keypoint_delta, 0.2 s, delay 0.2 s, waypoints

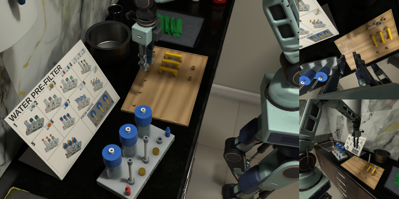R -9 862 932, 0 100 0, 50 0 86, 31. Base. Camera 1082, 0 75 66, 100 0 0

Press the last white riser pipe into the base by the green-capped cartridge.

R500504566500501502500500502 B500501500
